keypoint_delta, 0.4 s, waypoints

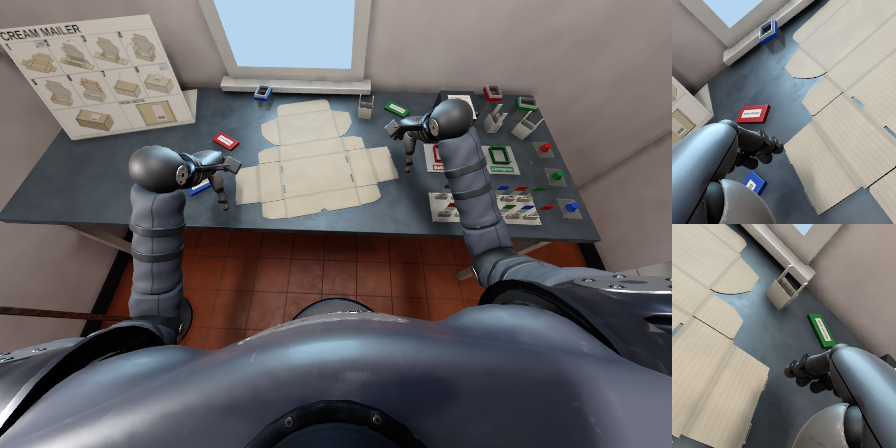R 186 506 462, 0 100 0, -12 0 99, 96, tips 15 -12 123, 21 106 124, 4 106 125, -13 107 122, -28 104 102. L -273 490 338, 0 100 0, 12 0 -99, 96, tips 15 12 123, 21 -106 124, 4 -105 125, -13 -106 122, -28 -104 102. Base. Camera 1385, 0 90 43, 100 0 0

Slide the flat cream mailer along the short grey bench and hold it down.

R500500500 L500500500497500524503500476i494500500m502561453r502566447l507567465 B500500500
